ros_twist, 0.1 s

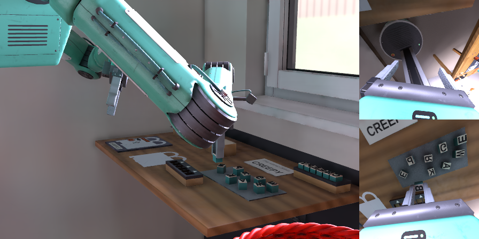R 514 -204 79, 2 1 -100, -32 -95 -1, 23. L 274 -56 209, -39 -21 -89, -38 -85 37, 110. Camera -212 -1104 393, 55 82 -19, 83 -56 -1

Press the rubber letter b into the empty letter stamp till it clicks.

right_twist: {linear: {x: -0.098, y: 0.024, z: 0.000}, angular: {x: 0.01, y: -0.03, z: 2.08}}
right_gripper: {position: 0.000}
left_twist: {linear: {x: 0.000, y: 0.000, z: 0.000}, angular: {x: 0.00, y: 0.00, z: 0.00}}
left_gripper: {position: 0.110}
